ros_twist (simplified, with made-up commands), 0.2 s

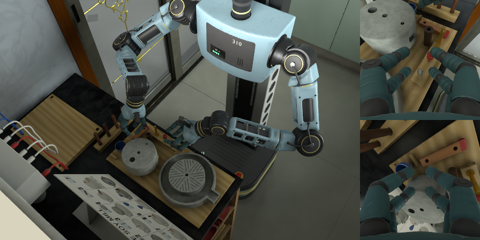R 491 -190 905, 29 -9 -95, -80 52 -29, 16, tips 19 -16 131, 19 16 131, -19 16 131, -19 -16 131. L 427 -47 886, 40 -71 -57, -87 -49 0, 30, tips 19 23 131, 19 -23 131, -19 -23 131, -19 23 131. Base. Camera 891 457 1996, -41 -39 -83, -61 79 -8

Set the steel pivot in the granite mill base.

right_twist: {linear: {x: 0.000, y: 0.000, z: 0.000}, angular: {x: 0.00, y: 0.00, z: 0.00}}
right_gripper: {position: 0.016}
right_thumb: {thumb_x: 0.000, thumb_y: 0.000, thumb_z: 0.000}
right_index: {index_x: 0.000, index_y: 0.000, index_z: 0.000}
right_middle: {middle_x: 0.000, middle_y: 0.000, middle_z: 0.000}
right_ring: {ring_x: 0.000, ring_y: 0.000, ring_z: 0.000}
left_twist: {linear: {x: -0.001, y: -0.001, z: -0.004}, angular: {x: 0.00, y: 0.00, z: 0.00}}
left_gripper: {position: 0.030}
left_thumb: {thumb_x: 0.000, thumb_y: 0.000, thumb_z: 0.000}
left_index: {index_x: 0.000, index_y: 0.000, index_z: 0.000}
left_middle: {middle_x: 0.000, middle_y: 0.000, middle_z: 0.000}
left_ring: {ring_x: 0.000, ring_y: 0.000, ring_z: 0.000}
cmd_vel: {linear: {x: 0.000, y: 0.000}, angular: {z: 0.00}}
